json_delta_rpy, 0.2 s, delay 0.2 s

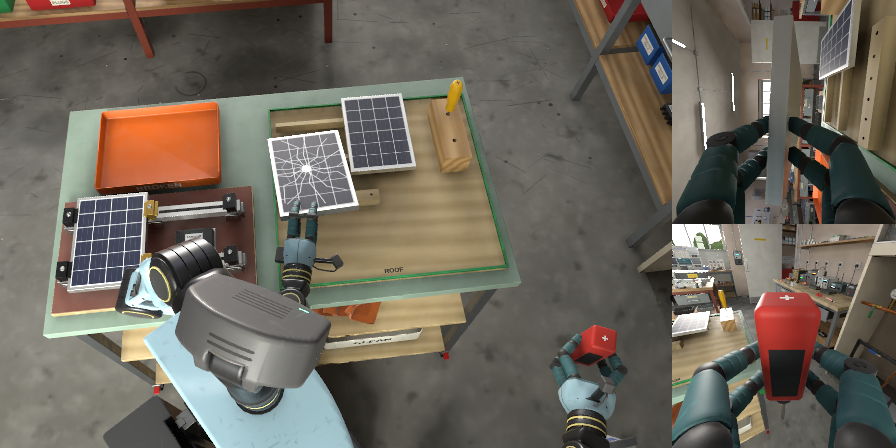R 551 -275 1154, 82 50 -27, 53 -85 3, 34, tips 19 -24 130, 19 26 131, -19 25 131, -19 -25 131. L 354 298 1093, 71 70 1, 1 -1 -100, 9, tips 19 9 129, 19 -16 132, -19 -16 132, -19 10 129. Base. Camera 41 -169 2145, 29 34 -89, 77 -64 1

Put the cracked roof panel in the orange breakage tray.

{"right": {"grip": 0.18}, "left": {"position": {"x": 14.6, "y": 35.7, "z": 4.3}, "rotation": {"roll": -1.0, "pitch": 0.9, "yaw": 7.7}, "grip": 0.00}}
